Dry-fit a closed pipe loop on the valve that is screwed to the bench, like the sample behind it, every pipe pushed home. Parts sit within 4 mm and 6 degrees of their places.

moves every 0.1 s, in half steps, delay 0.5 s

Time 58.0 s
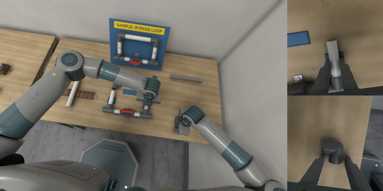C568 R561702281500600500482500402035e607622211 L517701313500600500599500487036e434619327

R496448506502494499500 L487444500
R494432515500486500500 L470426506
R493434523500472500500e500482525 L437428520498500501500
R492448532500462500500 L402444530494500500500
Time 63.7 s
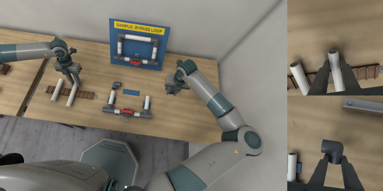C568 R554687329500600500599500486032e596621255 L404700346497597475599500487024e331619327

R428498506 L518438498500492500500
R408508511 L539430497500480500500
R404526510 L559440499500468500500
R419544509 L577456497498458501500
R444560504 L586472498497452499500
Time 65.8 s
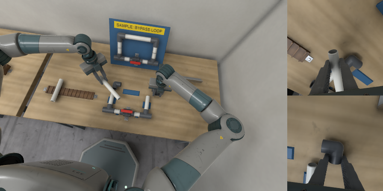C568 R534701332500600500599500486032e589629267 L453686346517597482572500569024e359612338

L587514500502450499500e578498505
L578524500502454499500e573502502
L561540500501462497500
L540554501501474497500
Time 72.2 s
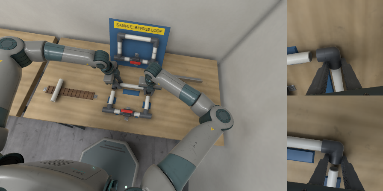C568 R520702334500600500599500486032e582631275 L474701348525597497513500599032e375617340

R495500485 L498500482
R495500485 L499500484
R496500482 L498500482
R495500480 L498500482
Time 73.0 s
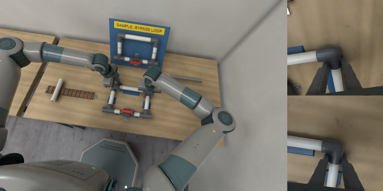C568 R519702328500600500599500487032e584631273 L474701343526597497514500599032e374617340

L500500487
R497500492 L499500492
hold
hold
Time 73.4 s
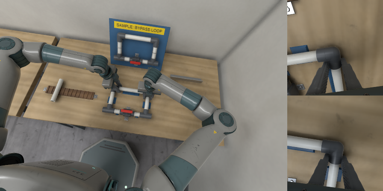C568 R519702326500600500599500487032e585631272 L473701340526597497514500599032e373617340

hold
R497500499500500500513 L499500498500500500513
hold
hold
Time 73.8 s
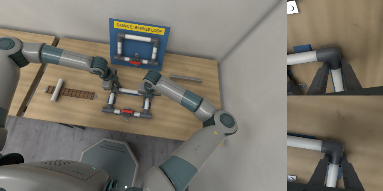C568 R519702324500600500599500487032e585631271 L473701339526597497514500599032e373617340

hold
R499496498 L497496499
R499486498 L495488498
R499472498 L491474499e494482500
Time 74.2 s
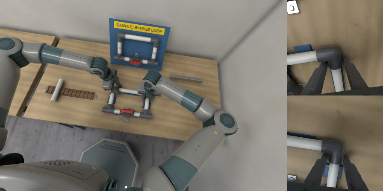C568 R519702324500600500599500487045e585631271 L473702338526597497514500599045e373617340

R497446499e501488502 L485448499e487464498
R499420498e499456509 L477422502
R503394497 L469396502
R509378497 L463382502
R515376495 L458380502
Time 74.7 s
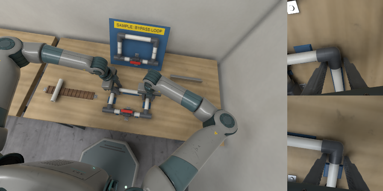C568 R519701324500600500599500487045e585631271 L473701338526597497514500599045e373617340

R521388495499500498535 L458392502498500501535
R521414495 L465416502
R518440496 L473440503
R511466496 L484466501
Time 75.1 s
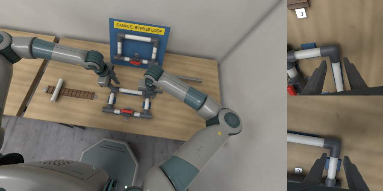C568 R519689324500600500599500487045e586626272 L470689339526597497514500599045e369610340

R506482498 L491482499
hold
hold
L499498498
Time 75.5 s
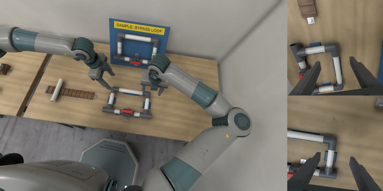C568 R523671323500600500599500487080e588615270 L464672340526597496513500599080e361600337

hold
hold
hold
hold
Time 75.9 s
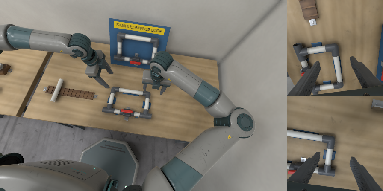C568 R524670323501600500599499487080e588614270 L463670340526597496514500599080e361599337

hold
hold
hold
hold
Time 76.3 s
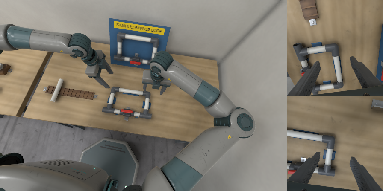C568 R524669323501600500599499487080e588614270 L463670340526597496514500599080e361598337

hold
hold
hold
hold
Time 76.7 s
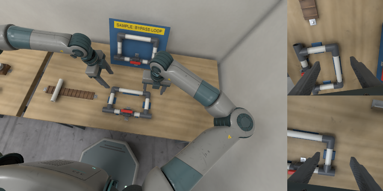C568 R524669323501600500599499487080e588614270 L463670340526597496514500599080e361598337

done
